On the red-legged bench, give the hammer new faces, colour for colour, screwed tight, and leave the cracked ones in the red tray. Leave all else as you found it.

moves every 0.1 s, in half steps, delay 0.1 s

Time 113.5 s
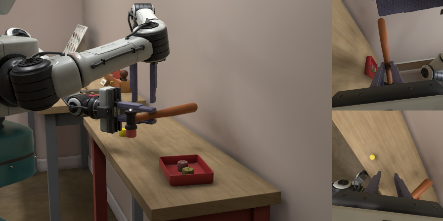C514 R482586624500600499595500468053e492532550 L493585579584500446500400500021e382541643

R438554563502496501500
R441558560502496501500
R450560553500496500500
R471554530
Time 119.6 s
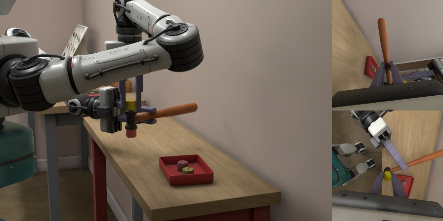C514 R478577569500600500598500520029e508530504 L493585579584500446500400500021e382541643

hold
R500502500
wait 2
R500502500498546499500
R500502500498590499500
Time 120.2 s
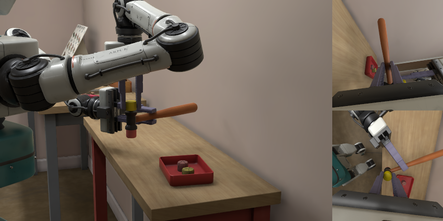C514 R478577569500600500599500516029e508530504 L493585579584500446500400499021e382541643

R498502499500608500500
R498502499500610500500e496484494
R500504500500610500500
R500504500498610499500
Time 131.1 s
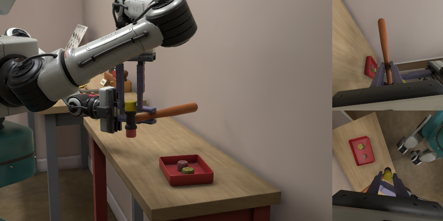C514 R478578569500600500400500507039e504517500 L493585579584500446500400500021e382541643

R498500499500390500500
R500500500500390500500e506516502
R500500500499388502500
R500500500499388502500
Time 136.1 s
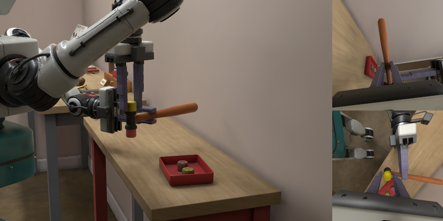C514 R478578569500600500573500568039e497505497 L493585579584500446500400500021e382541643

R500500500500454500500
R500500500500412500500
R500500500500394500500
R500500500500390500500e511518504
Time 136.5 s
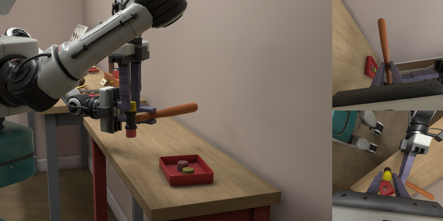C514 R478578570500600500537500593039e498507497 L493585579584500446500400500021e382541643

R498500499500390500500
R498500499500390500500
R501500498500390500500
R500500500500390500500e509516505
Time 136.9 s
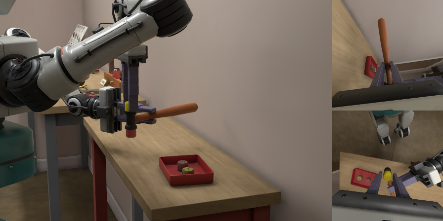C514 R478578569500600500456500590039e501512498 L493585579584500446500400500021e382541643

R500500500500388500500
R500500500500388500500
R500500500500390500500e507516505
R500500500500390500500
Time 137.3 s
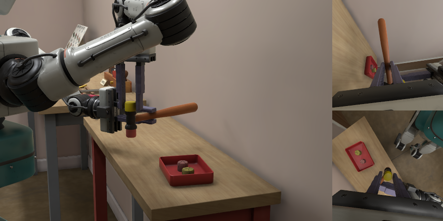C514 R478578569500600500404500527039e504516499 L493585579584500446500400500021e382541643

R500500500500390500500
R500500500500390500500e507516505
R500500500500390500500
R498500499499388502500
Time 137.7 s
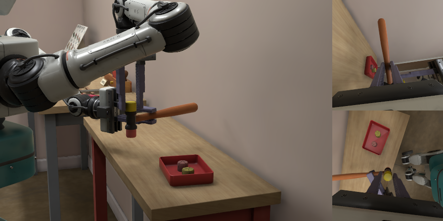C514 R478578569500600500415500447039e505520500 L493585579584500446500400500021e382541643

R500500500499388502500e504512506
R500500500500390500500
R500500500500390500500
R500502500500398500500
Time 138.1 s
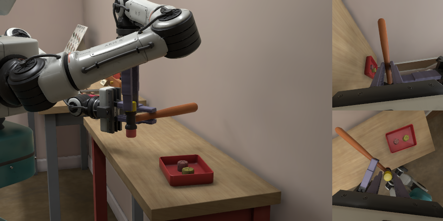C514 R478578569500600500483500401039e506523501 L493585579584500446500400500021e382541643

R500500500500436500500
hold
R498500499500496500500
R500500500500500500461
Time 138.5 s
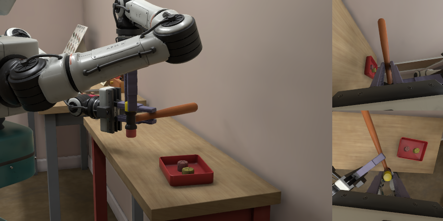C514 R478578569500600500522500402039e507526502 L493585579584500446500400500021e382541643

Re498494499
hold
hold
R500500500500508500500
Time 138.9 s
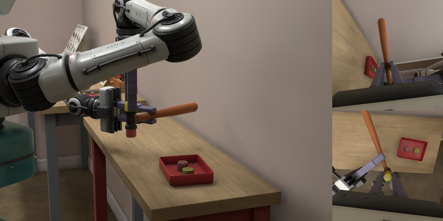C514 R478578569500600500522500402030e507525502 L493585579584500446500400500021e382541643

R500500500500546500500
R500500500500588500500e496486494
R498500499500606500500
R498500499500610500500
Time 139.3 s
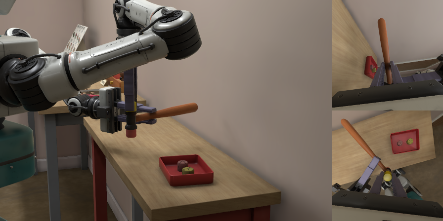C514 R478578569500600500478500402029e507524502 L493585579584500446500400500021e382541643

R500500500500610500500e493484495
R500500500500610500500
R500500500501610498500
R500500500499610497500e491478495
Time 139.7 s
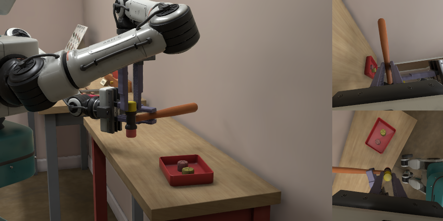C514 R478578569499600500413499451029e505521500 L493585579584500446500400500021e382541643

R500500500498610499500
R500500500500610500500
R500500500500610500500
R500500500498610499500e490478499
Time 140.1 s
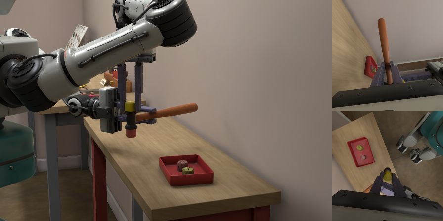C514 R478578569499600500405499531029e504517499 L493585579584500446500400500021e382541643

R500500500498610499500
R500500500498610499500
R500500500498610499500e488478498
R500500500498610499500
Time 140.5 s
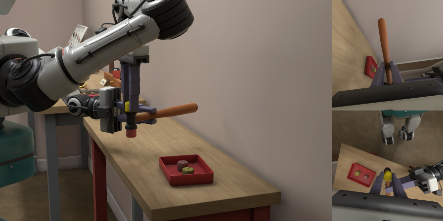C514 R478578569499600500459500591029e502513498 L493585579585500447500400500021e382541643

R500500500498610499500
R502500501500606500500e486476497
R502500501500584500500
R500500500498558499500
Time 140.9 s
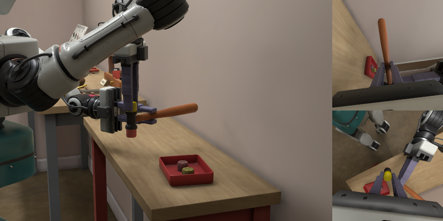C514 R478578569500600500536500593029e499508497 L493585579585501447501400500021e382541643

R500500500498540499500
R500500500500530500500
R503500497500520500500
hold
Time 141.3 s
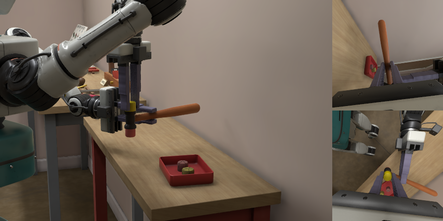C514 R477578570499600501560500580030e498506497 L493585579584500446500400499021e382541643

hold
hold
R500500500500500500500
hold
hold
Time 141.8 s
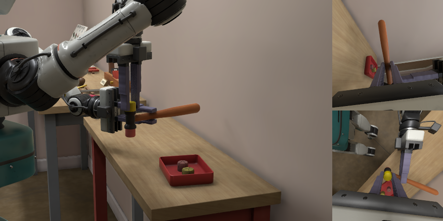C514 R477578570499600501561500579029e498506497 L493585579584501446500400499021e382541643

hold
R500500500
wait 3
R501500498500500500521
hold
hold
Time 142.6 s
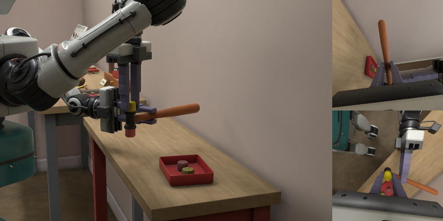C514 R477578570499600501560500580033e498506497 L493585579584501446500400499021e382541643

hold
R500496500
R501478498498502499500
R505460498498502499505
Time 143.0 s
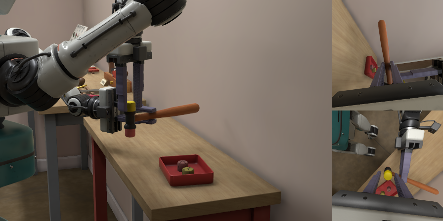C514 R477577570499600500561500579050e498506497 L493585579584500446500400500021e382541643

R513444492
R527438482500502500515 L500494500
R551442469 L501478498
R568454458500500500510 L500458500
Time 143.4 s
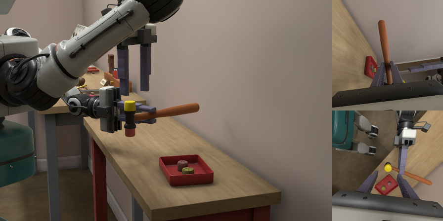C514 R482565567499600500562500578070e496505494 L493584579584500446500400500021e382541643

R565466459 L500440500
R549476468 L500432500
R525488483499500497500e496498488 L498436499e488458498
L498452499490500505500e491468497
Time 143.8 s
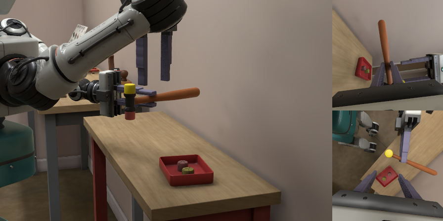C514 R494558559499600500562500579080e498509486 L493572579584501446500400499021e379534644

R500500500 L500474500455500525500e493492502
L500492500422500547500
L500500500409500555500
L500500500408500557500e495518507
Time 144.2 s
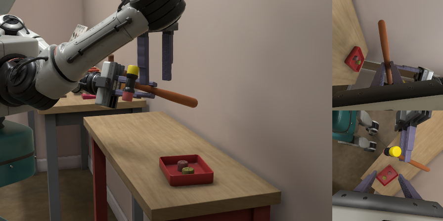C514 R495558559500600500562500579080e497508485 L493567579584500446525411538021e377531644

L500500500408500557500
L500498500406500556500e496514505
L499500502406498556500
L500498500406500556500
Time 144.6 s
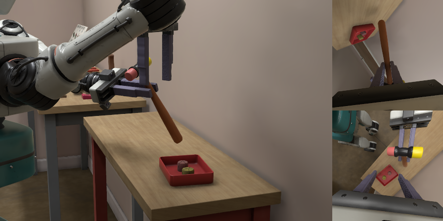C514 R495558559500600500562500579080e497508486 L493567579584500446552473581021e376534646

L500498500406500556500e496514505
L501498503408500557500
L500500500408500559500
L499500502406500558500e497510503
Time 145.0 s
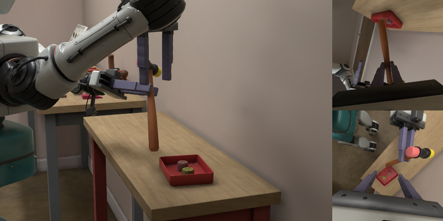C514 R495558559500600500562500579080e497508486 L493567579584500446545553571021e375538647

L500498500406500558500
R500500500 L502500501416498553500
L501504504449494537500
L498510506478492522500
